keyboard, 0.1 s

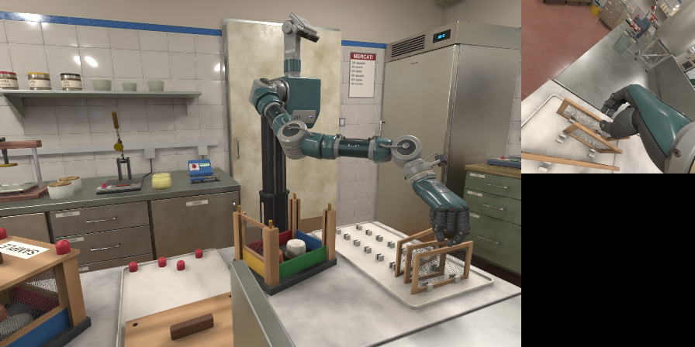R 425 279 590, 2 100 -6, 34 -6 -94, 12, tips 15 33 124, 24 60 125, 6 61 125, -10 41 66, -22 39 60. Base. Camera 406, 0 19 98, 100 2 0

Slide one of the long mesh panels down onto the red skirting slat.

> f6
